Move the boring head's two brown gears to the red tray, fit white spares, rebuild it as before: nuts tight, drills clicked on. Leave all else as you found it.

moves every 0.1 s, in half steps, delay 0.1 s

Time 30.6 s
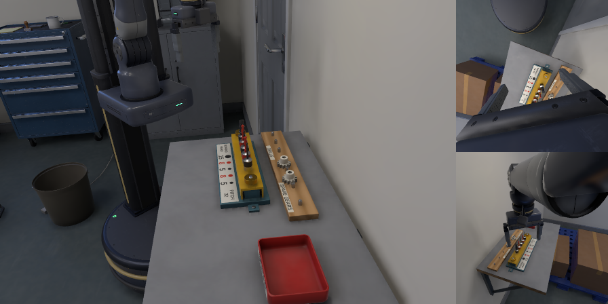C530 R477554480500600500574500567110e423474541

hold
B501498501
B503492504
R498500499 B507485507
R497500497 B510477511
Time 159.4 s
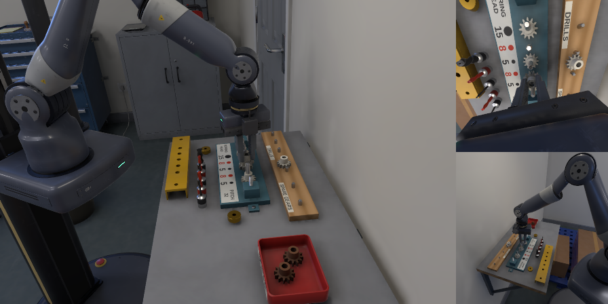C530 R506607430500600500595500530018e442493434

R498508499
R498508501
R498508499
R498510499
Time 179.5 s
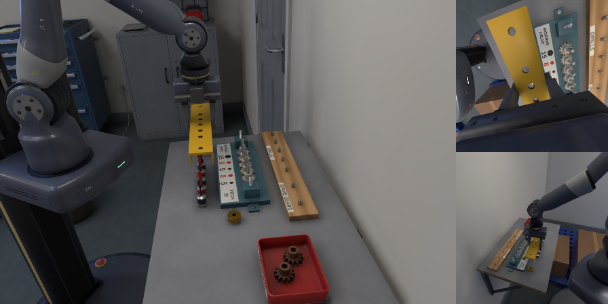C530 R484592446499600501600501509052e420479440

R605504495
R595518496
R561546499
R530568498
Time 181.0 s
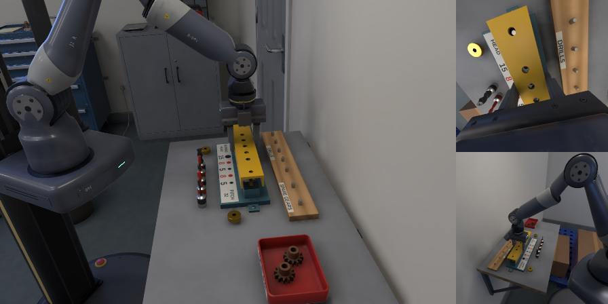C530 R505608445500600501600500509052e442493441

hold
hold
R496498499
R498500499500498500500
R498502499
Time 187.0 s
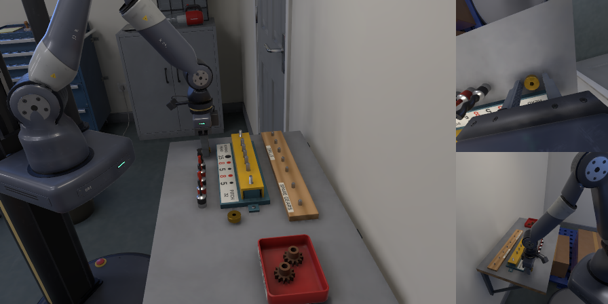C530 R477621465500600500491500600043e435489453

R499500498500500500460
R499498498500500500466
hold
R498498499
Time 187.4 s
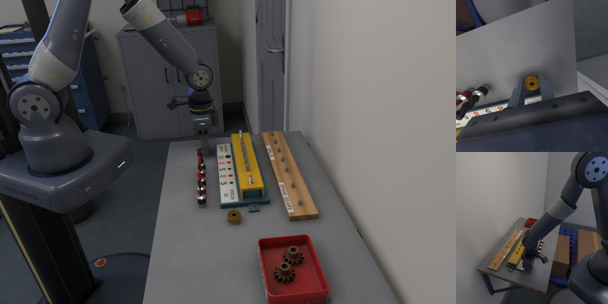C530 R477621465499600500491500600028e436490453

R500488500501498498500
R504470499501494498500
R509464498500478500500
R511472499500458500500
R510484501500444500500
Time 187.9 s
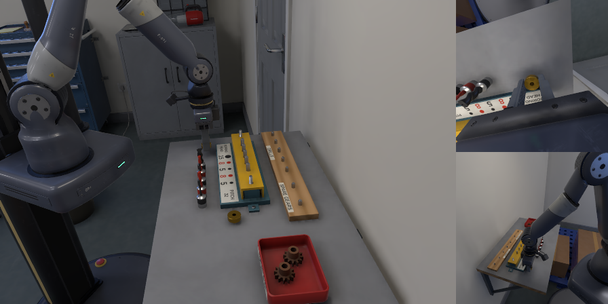C530 R478615466500600500479500598028e432487452

R510486501500440500500
R513482499500430500500
R519478499502416501500
R525476501502408501500
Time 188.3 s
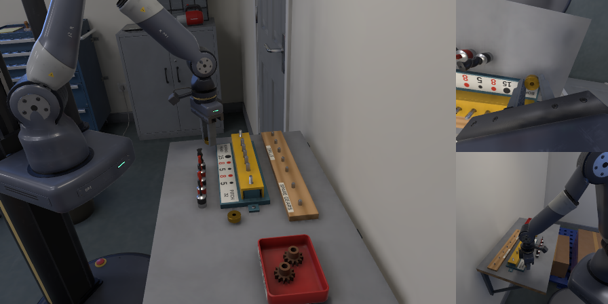C530 R481612466500600500435500576028e431486451

R527476501500410500500
R527476499500418500500
R527478499500424500500
R529480502500426500500
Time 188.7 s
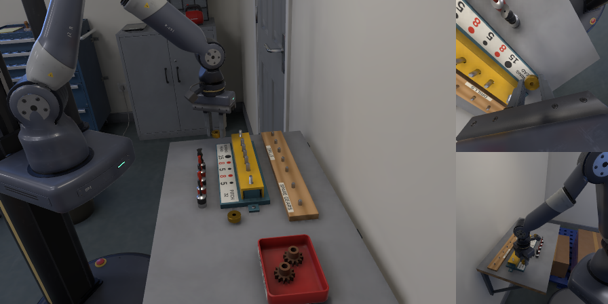C530 R487607466500600500402500522028e432487451

R529480502500426500500
R531480501502424501500
R531482501502418499500
R527486501501418498500
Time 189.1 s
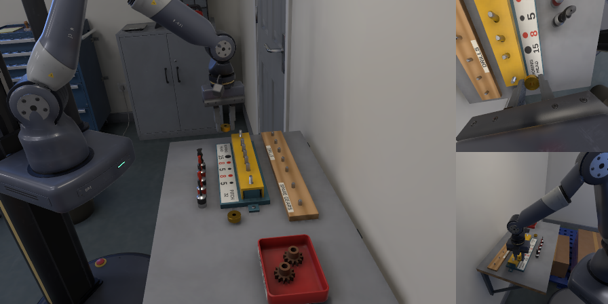C530 R494603467499600500406500465028e434488451

R519488499500428500500
R515492500500434500500
R515492500500434500500
R516498501500426500500
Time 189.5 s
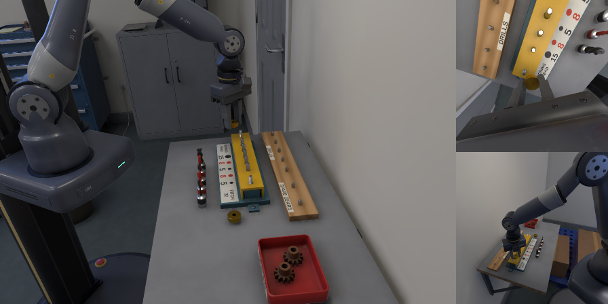C530 R499601467500600500438500422028e436489451

R521506500502410499500
R517510499502424501500
R506504500500460500500
hold
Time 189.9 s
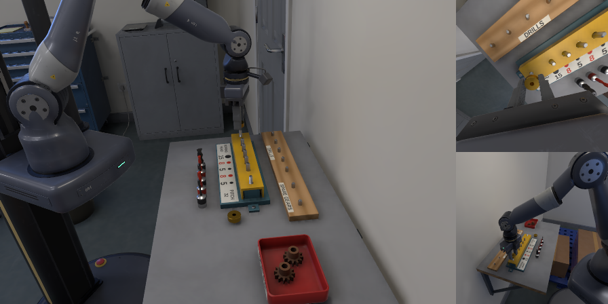C530 R503602467499600500488500401028e439491451

hold
hold
R499500498
R501500498
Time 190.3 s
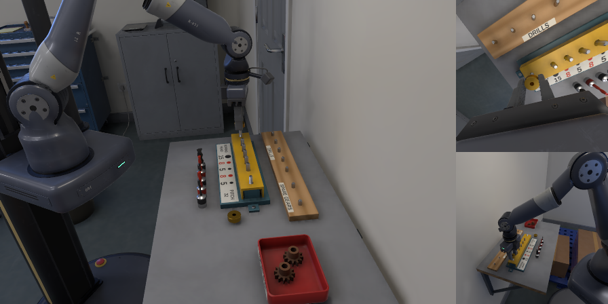C530 R502602467500600500490500401028e438491451

R501502498
R500506500
R498508499
R498508499
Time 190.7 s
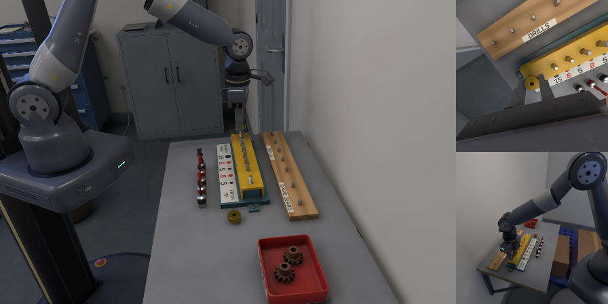C530 R503604467500600500490500401028e439492451

R498508499
R498508499
R496508499
R496510499
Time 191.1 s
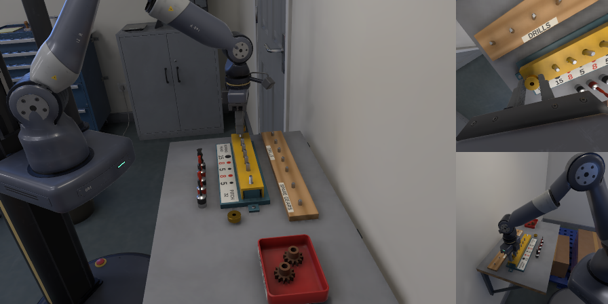C530 R503606467500600500490500401028e440493452

R499508498
R499508498
R498506499
R498502499
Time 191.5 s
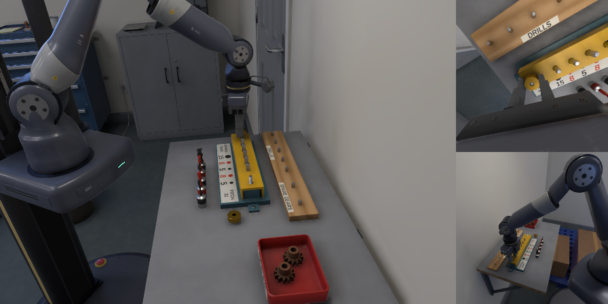C530 R503608467500600500490500401028e441494452

hold
hold
R498502499500512500500
R498502499500524500500
R496502499500542500500
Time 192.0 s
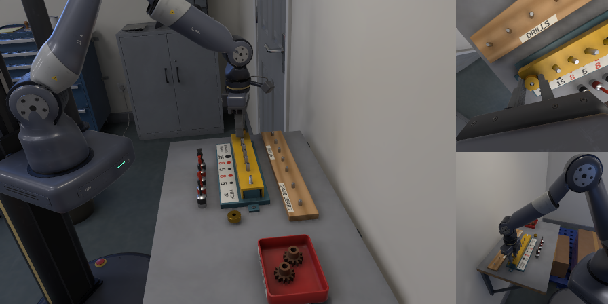C530 R503608467500600500481500402028e441494452

R496502499500562500500
R496502499500586500500
R498502499500602500500
R498502499500610500500
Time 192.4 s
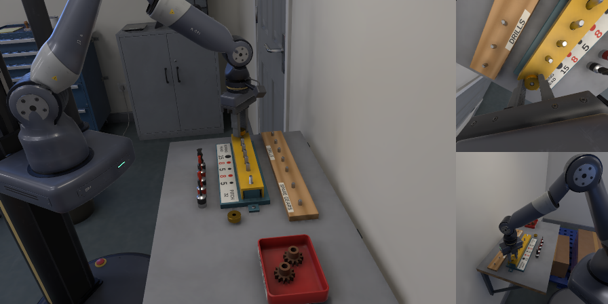C530 R503608467500600500429500429028e441494452

R498502499498612499500
R498502499498612499500
R498502499500614500500
R498502499500612500500
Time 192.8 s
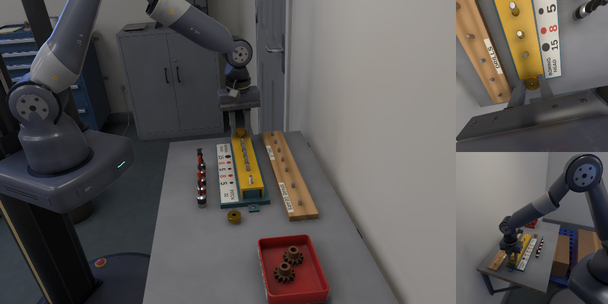C530 R503608467500600500400500504028e441494452

R498502499500612500500
R498502499500612500500
R498502499500614500500
R498502499500612500500
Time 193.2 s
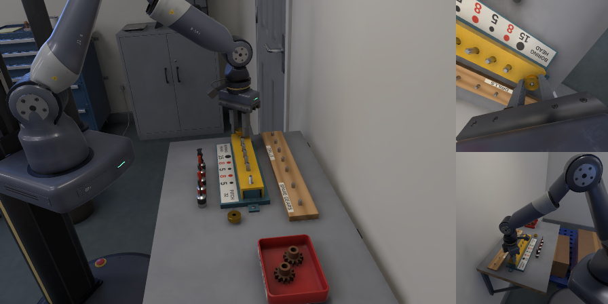C530 R503608467500600500436500577028e441494452

R498502499500612500500
R498502499498612499500
R498500499498612499500
R498500499500612500500
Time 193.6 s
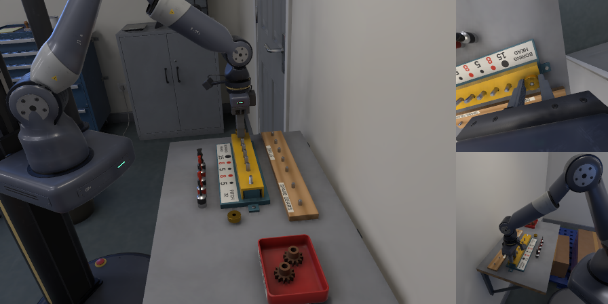C530 R503608467500600500514500599028e441494452

R498500499500612500500
R498500499500612500500
R498500499500612500500
R498500499498612499500
